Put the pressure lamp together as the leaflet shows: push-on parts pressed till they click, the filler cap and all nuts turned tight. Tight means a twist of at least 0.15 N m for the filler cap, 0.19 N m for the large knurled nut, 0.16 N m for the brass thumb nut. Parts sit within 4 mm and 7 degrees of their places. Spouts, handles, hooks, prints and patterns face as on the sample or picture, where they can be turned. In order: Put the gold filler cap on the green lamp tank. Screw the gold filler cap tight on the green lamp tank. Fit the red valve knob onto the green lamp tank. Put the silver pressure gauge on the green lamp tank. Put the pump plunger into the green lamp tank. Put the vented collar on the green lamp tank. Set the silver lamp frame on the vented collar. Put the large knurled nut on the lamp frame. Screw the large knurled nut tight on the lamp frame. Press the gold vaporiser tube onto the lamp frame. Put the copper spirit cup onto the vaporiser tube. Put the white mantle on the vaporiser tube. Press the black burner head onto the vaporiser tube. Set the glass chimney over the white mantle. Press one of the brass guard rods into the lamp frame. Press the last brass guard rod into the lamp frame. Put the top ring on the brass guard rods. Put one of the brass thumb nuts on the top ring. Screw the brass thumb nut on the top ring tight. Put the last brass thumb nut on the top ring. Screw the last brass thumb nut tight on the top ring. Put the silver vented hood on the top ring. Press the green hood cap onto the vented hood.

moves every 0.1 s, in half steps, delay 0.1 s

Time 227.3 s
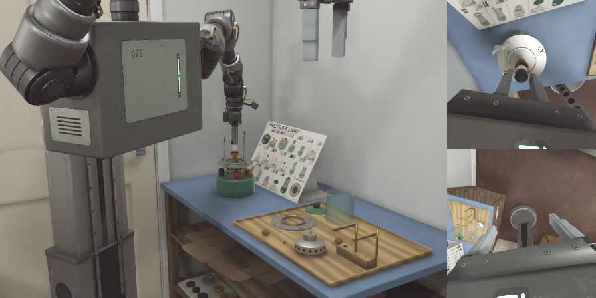C513 R538514448500600500448500415110e473449450 L507611732500600501506501400036e495499680

L500434497
L508438488500500500540
L525462474500500500540
L547492456500500500540
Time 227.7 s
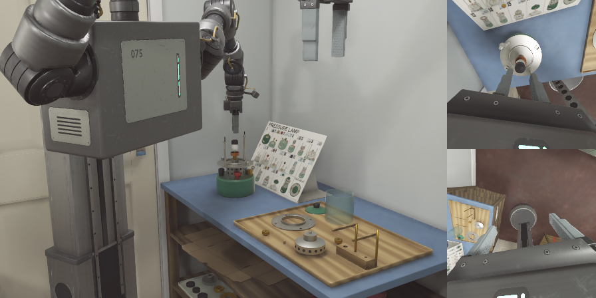C513 R538514447500600500448500415110e473449450 L508599730500600502506502400036e495489677

L566516439500500500540
L581532423500500500540
L588536416500500500536
L591536410e539508493
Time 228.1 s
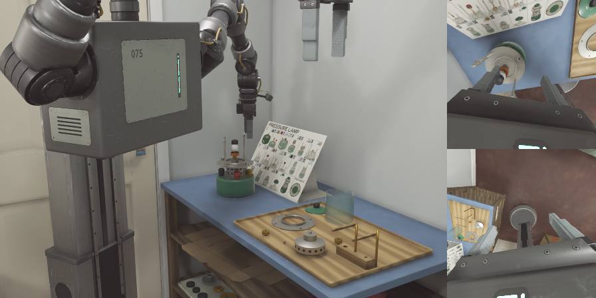C513 R538514448500600500448500415110e473449450 L523603717500600502507502400092e502485675

L591534410497500500500
L591534410
L591536413
L592538411
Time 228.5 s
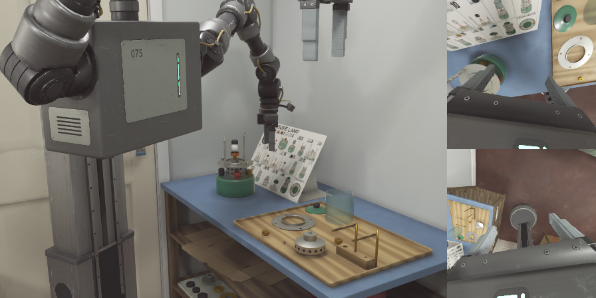C513 R538514447500600500448500415110e473449450 L541610699500600501507501400107e511488673

L592538411
L592536411
L592534411
L590534411
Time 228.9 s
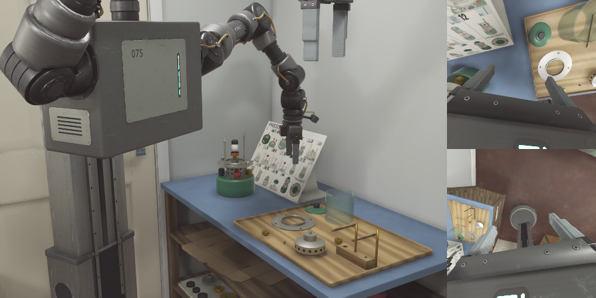C513 R538514447500600500448500415110e473449450 L560617681500600501507501400107e521496672

L588536413
L592536411
L591536413500498500500
L585534416
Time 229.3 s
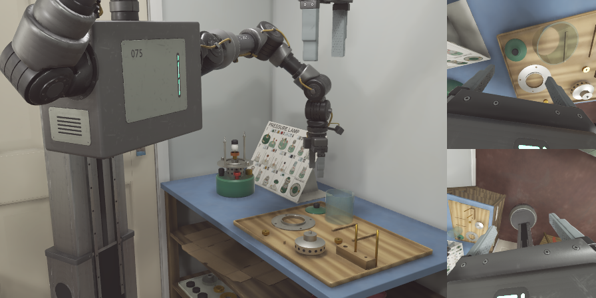C513 R538514447500600500448500415110e473449450 L579625663500600501507501400107e531511669

L574530427
L557528446
L533530468
L514524485
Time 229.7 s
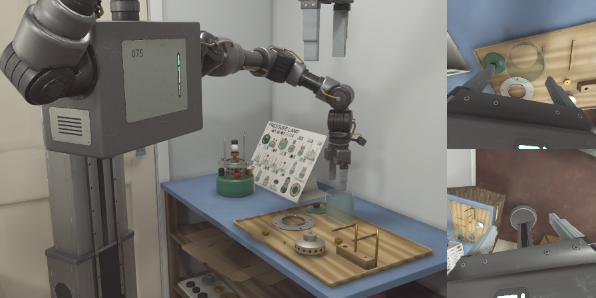C513 R538514447500600500448500415110e473449450 L593631650499600500508500400107e541530662

hold
L500502500
hold
hold
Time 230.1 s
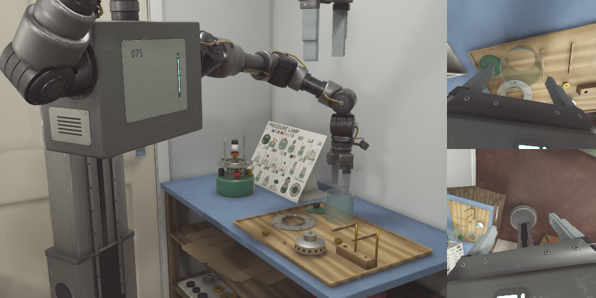C513 R538514448500600500448500415110e473449450 L594634649500600501508501400107e543534660

hold
hold
L501500501
L502502504
hold
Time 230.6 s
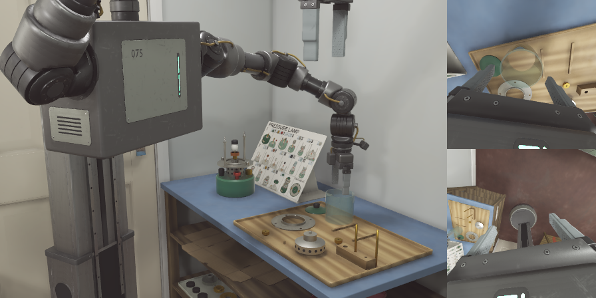C513 R538514447500600500448500415110e473449450 L594634649500600501507501400107e543534660

hold
hold
L500518497
L500536497497500500500
L500544497e510522487
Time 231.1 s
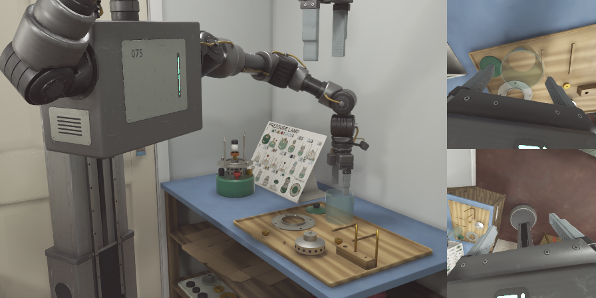C513 R538514447500600500448500415110e473449450 L594635649500600501508501400107e543535659

L500538500
L501524499
L499512499
hold
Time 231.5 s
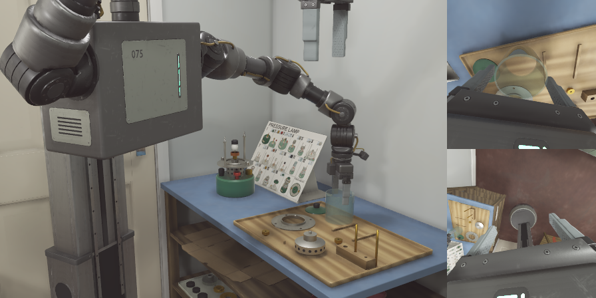C513 R538514448500600500448500415110e473449450 L594643649499600499507499400107e544539657

hold
hold
L500500500500500500497
hold
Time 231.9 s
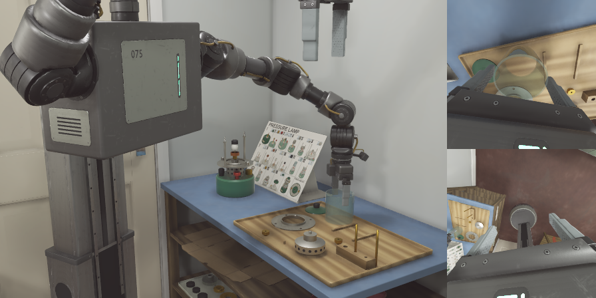C513 R538514447500600500448500415110e473449450 L594643648500600499508499400107e544539657

hold
L499500501500500500497
hold
L500498500500500500497
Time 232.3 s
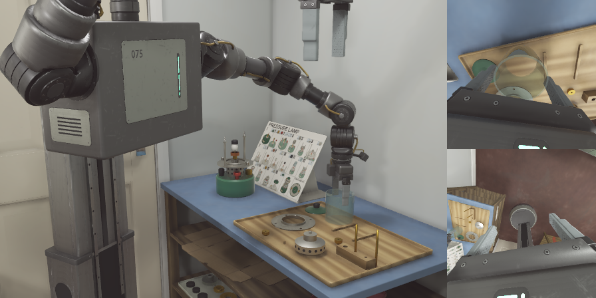C513 R538514447500600500448500415110e473449450 L594643649500600499507499400101e544539657

hold
L499500499500500500497
L499500499
L499500499500500500497
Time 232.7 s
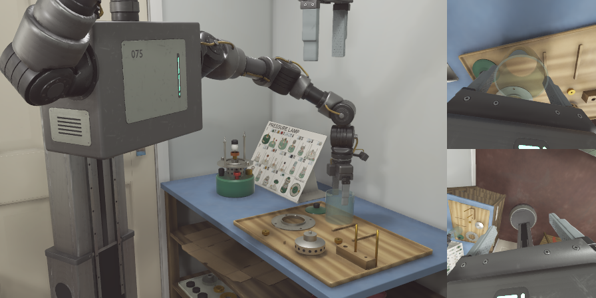C513 R538514447500600500448500415110e473449450 L594643649500600499508499400095e544539657

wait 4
L500482500
L499464501
L488448513
L471440525
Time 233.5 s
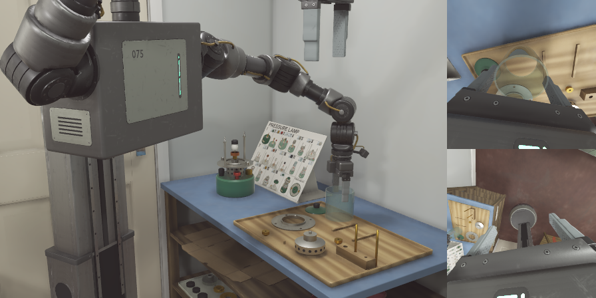C513 R539514448500600500448500415110e473449450 L593638649500600499507499400095e543535659

L449438548
L430440566
L417440579
L414438582
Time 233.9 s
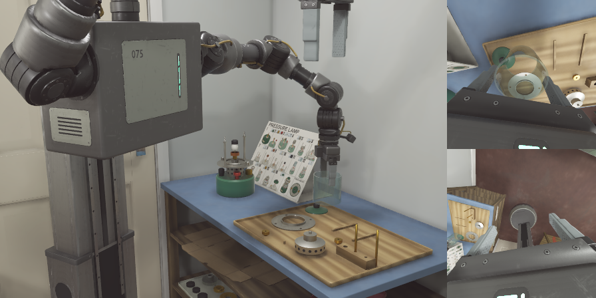C513 R538514448500600500448500415110e473449450 L583628659500600499508499400095e536522666

L414438581
L413438580
L412438582e441416513
L413438580
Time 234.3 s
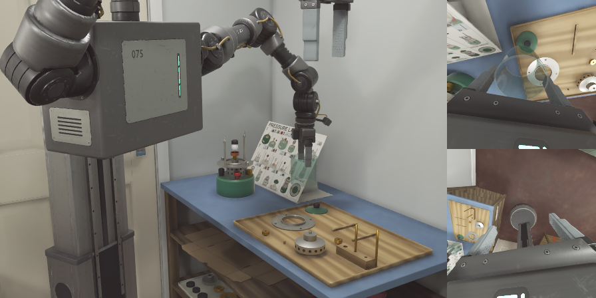C513 R538514448500600500448500415110e473449450 L565616676500600499507499400095e526501670

L412438582
L410438583
L414438582
L414438582
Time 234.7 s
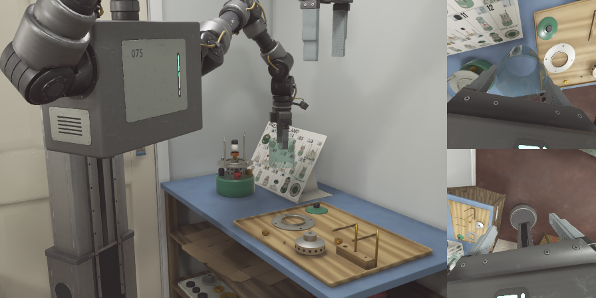C513 R538514448500600500448500415110e473449450 L546603695500600499507499400095e511484672

L413436583
L413438580
L412438582
L413440580
